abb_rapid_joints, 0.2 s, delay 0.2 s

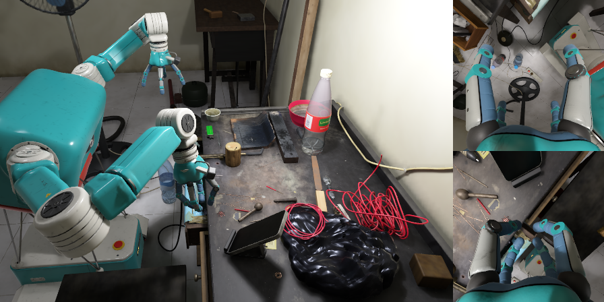R joints 107 82 -64 113 -90 104 62, 519 -343 69, 20 -24 -95, -97 10 -23, 30, tips 0 -24 122, 19 0 122, 0 19 122, -19 0 122. L joints 121 76 -59 119 -57 106 -12, 402 224 142, 0 0 -100, 0 -100 0, 126, tips 0 73 123, 73 0 123, 0 -73 123, -73 0 123. Torso joints 84. Camera 528 -922 647, 8 81 -59, 100 -10 0
T_ROB_R: MoveAbsJ [107.2,82.3,-63.9,113.1,-89.7,103.7,61.7], vmax, fine, tool0;
T_ROB_R: g_MoveTo 29.7;
T_ROB_R: Set_thumb [0.0,-24.1,122.4];
T_ROB_R: Set_index [19.1,0.0,121.8];
T_ROB_R: Set_middle [0.0,19.1,121.8];
T_ROB_R: Set_ring [-19.1,0.0,121.8];
T_ROB_L: MoveAbsJ [121.3,76.2,-58.8,119.0,-57.1,105.7,-12.4], vmax, fine, tool0;
T_ROB_L: g_MoveTo 126.1;
T_ROB_L: Set_thumb [0.0,72.7,123.1];
T_ROB_L: Set_index [72.8,0.0,123.1];
T_ROB_L: Set_middle [0.0,-72.8,123.1];
T_ROB_L: Set_ring [-72.8,0.0,123.1];
Set_torso [83.9];

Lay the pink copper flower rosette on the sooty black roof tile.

T_ROB_R: MoveAbsJ [104.1,83.4,-62.7,116.5,-96.2,95.4,41.8], vmax, fine, tool0;
T_ROB_R: g_MoveTo 32.8;
T_ROB_R: Set_thumb [0.0,-23.1,122.4];
T_ROB_R: Set_index [22.9,0.0,122.8];
T_ROB_R: Set_middle [0.0,22.9,122.8];
T_ROB_R: Set_ring [-22.9,0.0,122.8];
T_ROB_L: MoveAbsJ [117.4,86.3,-56.0,120.2,-56.5,108.1,-21.1], vmax, fine, tool0;
